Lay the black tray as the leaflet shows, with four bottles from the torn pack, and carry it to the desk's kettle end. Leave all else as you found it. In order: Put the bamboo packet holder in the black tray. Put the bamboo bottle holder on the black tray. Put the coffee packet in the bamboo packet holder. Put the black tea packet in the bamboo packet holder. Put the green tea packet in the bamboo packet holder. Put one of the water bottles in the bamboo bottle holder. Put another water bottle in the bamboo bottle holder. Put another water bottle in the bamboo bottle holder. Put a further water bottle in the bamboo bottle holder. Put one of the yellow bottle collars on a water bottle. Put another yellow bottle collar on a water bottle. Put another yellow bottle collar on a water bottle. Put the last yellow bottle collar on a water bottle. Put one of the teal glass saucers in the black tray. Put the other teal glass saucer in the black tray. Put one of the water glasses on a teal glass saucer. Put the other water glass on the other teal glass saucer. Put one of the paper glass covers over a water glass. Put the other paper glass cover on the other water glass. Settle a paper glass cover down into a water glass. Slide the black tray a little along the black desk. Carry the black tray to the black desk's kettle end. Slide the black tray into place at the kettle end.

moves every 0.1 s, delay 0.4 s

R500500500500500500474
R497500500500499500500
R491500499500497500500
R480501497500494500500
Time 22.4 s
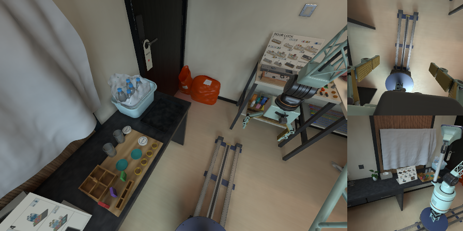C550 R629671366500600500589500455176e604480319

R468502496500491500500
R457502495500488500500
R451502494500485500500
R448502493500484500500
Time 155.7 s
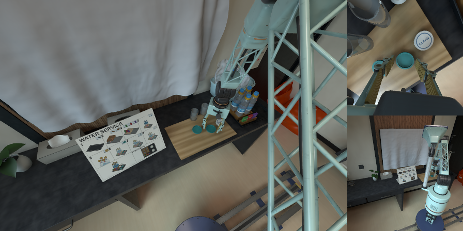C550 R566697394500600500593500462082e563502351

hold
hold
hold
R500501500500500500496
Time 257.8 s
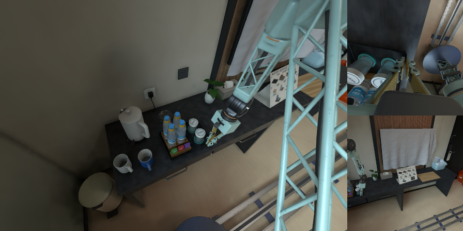C550 R558696363476597489545501411004e574499347

hold
hold
R500500500498500499524
hold
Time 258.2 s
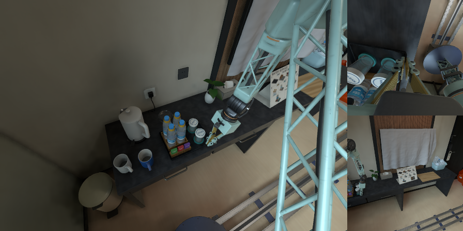C550 R558696363475597491545503411004e575499347

hold
hold
hold
R500500499500500500500
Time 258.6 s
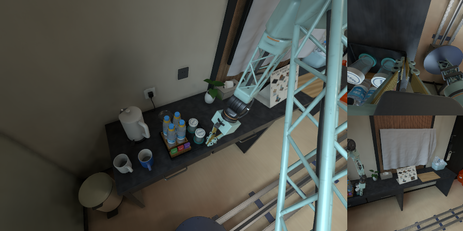C550 R558696363476597490545502411017e574499347

R500498500500499500500
R501493500499498501500
R505484501498498501500
R511473500
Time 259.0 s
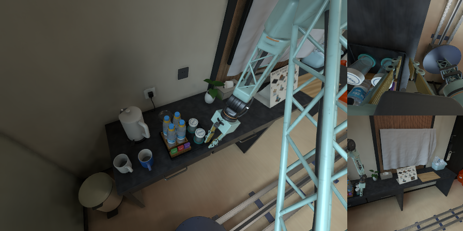C550 R558696363476597489545501411030e574499347

R519466497499500500540
R531467489
R539473483
R539478481
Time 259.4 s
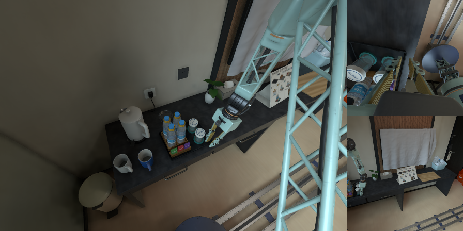C550 R560689363476596487547500412030e575494343

R533482484
R523488489
R514493493
hold
